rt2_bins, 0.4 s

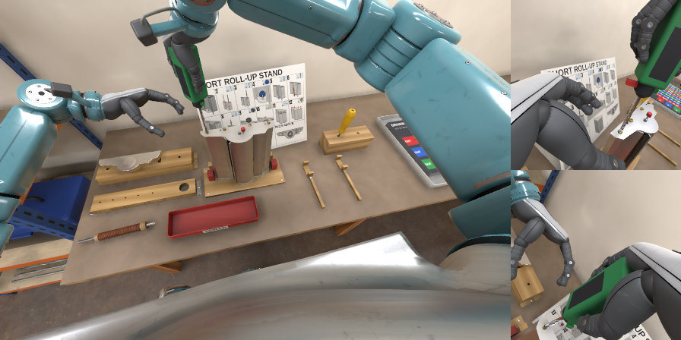R 516 28 393, 4 2 -100, 92 39 4, 36, tips 11 21 124, 23 70 125, 7 73 125. L 526 108 298, -46 -73 -50, -85 53 0, 74, tips 15 -3 125, 24 -92 125, 7 -92 125. Base. Camera 117 -17 626, 53 -13 -84, -24 -97 0

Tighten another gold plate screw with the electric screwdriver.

0 127 128 135 127 129 163 200 128 128 128 128 128 128 128 128 128 128 128 128 128 128 128 60 128 128 128 128 128 128 128 128 128 128 128 128
